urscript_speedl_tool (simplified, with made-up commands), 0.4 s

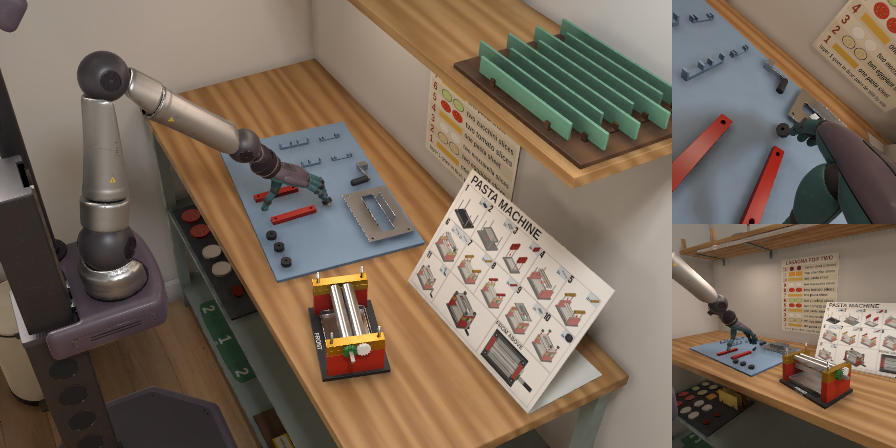R -120 1230 1521, 0 100 0, 91 0 41, 96, tips 15 -24 116, 22 118 117, 4 118 118, -12 119 115, -28 115 94. Base. Camera 1290, -1 65 76, 100 1 0

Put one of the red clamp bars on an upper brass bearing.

speedl(in_tool([0.000, 0.000, 0.008, 0.00, 0.00, 0.00]), a=5)
rq_move(0)
set_thumb([0.000, 0.000, 0.000])
set_index([0.000, 0.000, 0.000])
set_middle([0.000, 0.000, 0.000])
set_ring([0.000, 0.000, 0.000])
set_little([0.000, 0.000, 0.000])
set_base([0.000, 0.000, 0.000])
